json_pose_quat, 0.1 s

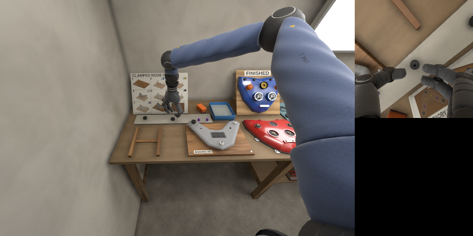R 822 -104 68, -1 0 -100, 82 58 -1, 33, tips 0 -28 159, 15 27 160, -15 27 160. Base. Camera 142 -19 599, 76 -13 -64, -17 -99 0
{"arm": {"position": [0.822, -0.104, 0.068], "rotation": [0.004, -0.459, -0.888, 0.001], "gripper": 0.033, "thumb": [0.000, -0.028, 0.159], "index": [0.015, 0.027, 0.160], "middle": [-0.015, 0.027, 0.160]}, "base": [0.000, 0.000, 0.000]}

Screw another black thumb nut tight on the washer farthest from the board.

{"arm": {"position": [0.822, -0.104, 0.061], "index": [0.015, 0.028, 0.160], "middle": [-0.015, 0.028, 0.160]}}
